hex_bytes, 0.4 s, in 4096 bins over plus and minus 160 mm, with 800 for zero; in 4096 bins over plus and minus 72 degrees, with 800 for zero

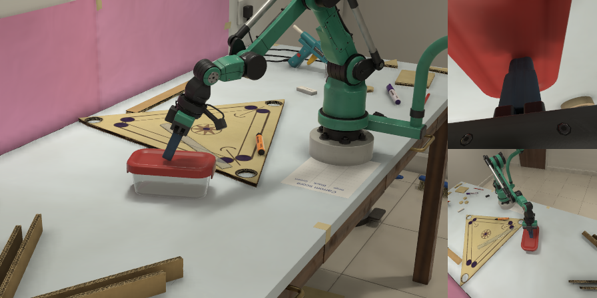R -99 548 1345, -41 91 -2, -11 -7 -99, 0. Camera 633, 1 37 93, 100 -1 0

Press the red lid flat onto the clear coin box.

8367F488D800800800FFF
